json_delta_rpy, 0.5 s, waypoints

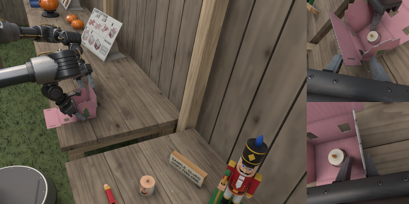R 477 6 17, 57 12 -81, 22 -98 1, 31. L 513 133 99, 28 -65 -70, -70 36 -62, 60. Base. Camera 513 -1007 819, 25 78 -57, 97 -24 10

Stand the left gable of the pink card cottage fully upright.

{"right": {"position": {"x": 0.7, "y": -0.1, "z": -6.9}, "rotation": {"roll": -0.7, "pitch": 0.6, "yaw": 0.0}}, "left": {"position": {"x": -2.7, "y": -2.7, "z": 1.6}, "rotation": {"roll": -0.3, "pitch": 0.5, "yaw": 0.0}}}
